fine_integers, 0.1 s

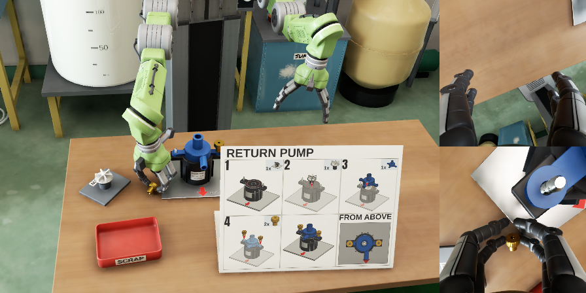R 587 -353 882, -10 14 -99, 79 61 0, 5, tips 19 -13 144, 18 9 142, -18 18 145, -18 -19 146. L 521 101 986, 2 -11 -99, -57 -82 8, 126, tips 18 74 147, 18 -74 147, -18 -74 147, -18 74 147. Base. Camera 1517 -556 1833, -70 29 -65, 33 94 5
58698,-35255,88203,-13241,-26776,-1156,545,1870,-1257,14357,1842,889,14225,-1842,1840,14538,-1842,-1896,14553,52096,10125,98610,29046,-8999,796,12610,1842,7400,14657,1842,-7409,14653,-1842,-7409,14653,-1842,7408,14653,0,0,0

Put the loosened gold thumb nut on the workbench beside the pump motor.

58698,-35295,88205,-13241,-26769,-1152,248,1872,-1148,14328,1842,675,14129,-1842,720,14185,-1842,-670,14143,52102,10138,98607,29043,-8999,811,12610,1842,7402,14656,1842,-7410,14652,-1842,-7410,14652,-1842,7410,14652,6,6,0
